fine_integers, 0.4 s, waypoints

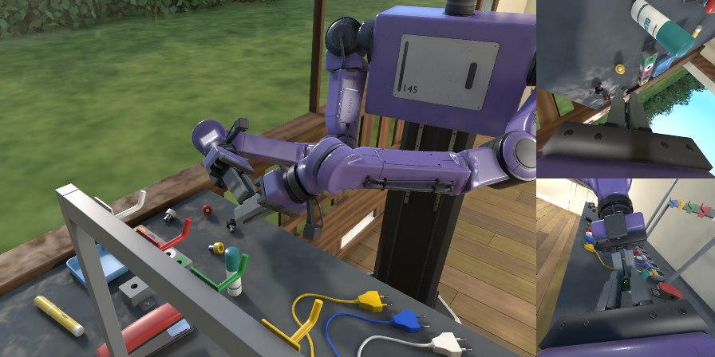R 555 -251 123, 55 82 -17, 70 -35 62, 21. L 583 -239 98, 19 -75 -63, 70 -34 62, 11. Camera 1092 118 548, -74 -44 -51, -51 86 -1
55507,-25125,12258,-15266,-16723,-18941,2073,58286,-23899,9774,20433,9748,-2046,1071

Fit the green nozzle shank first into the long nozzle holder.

55502,-25148,12290,-15237,-16837,-18807,32,58331,-23888,9692,20434,9744,-2051,2970
